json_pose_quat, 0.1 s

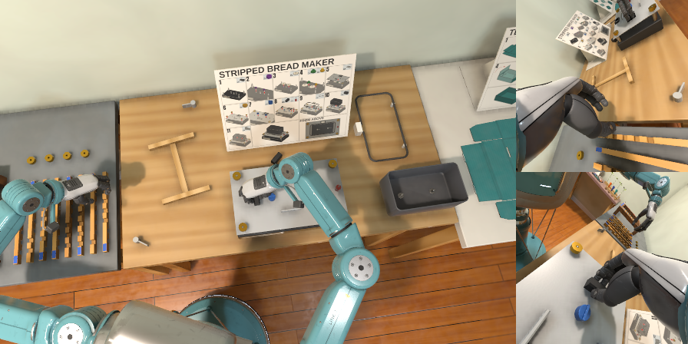R 539 -42 110, 0 1 -100, -36 93 1, 12, tips 15 32 124, 25 58 126, 6 60 125. L 419 403 142, 0 0 -100, -83 56 0, 35, tips 15 -22 124, 24 -72 125, 6 -72 125. Base. Camera 268 -124 1195, 31 8 -95, 26 -97 0
{"right": {"position": [0.539, -0.042, 0.110], "rotation": [0.000, 0.182, -0.983, -0.003], "gripper": 0.012, "thumb": [0.015, 0.032, 0.124], "index": [0.025, 0.058, 0.126], "middle": [0.006, 0.060, 0.125]}, "left": {"position": [0.419, 0.403, 0.142], "rotation": [0.000, 0.467, -0.884, 0.001], "gripper": 0.035, "thumb": [0.015, -0.022, 0.124], "index": [0.024, -0.072, 0.125], "middle": [0.006, -0.072, 0.125]}, "base": [0.000, 0.000, 0.000]}

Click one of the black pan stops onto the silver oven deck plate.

{"right": {"position": [0.539, -0.042, 0.105], "rotation": [0.000, 0.184, -0.983, -0.003], "gripper": 0.001, "thumb": [0.018, 0.062, 0.111], "index": [0.021, 0.041, 0.119], "middle": [0.005, 0.045, 0.118]}, "left": {"position": [0.419, 0.403, 0.143], "thumb": [0.016, -0.021, 0.124], "middle": [0.007, -0.072, 0.125]}}
